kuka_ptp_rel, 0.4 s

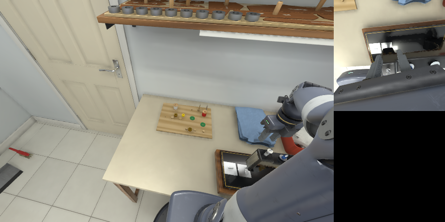R joints 28 15 97 -1 68 -41, 383 -171 277, -1 -1 -100, 23 -97 1, 37. Torso joints 542. Base. Camera 18 168 766, 65 13 -74, 20 -98 0

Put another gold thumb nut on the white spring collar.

PTP_REL {A1 -12.28, A2 5.03, A3 3.56, A4 -0.04, A5 -8.52, A6 -0.42}
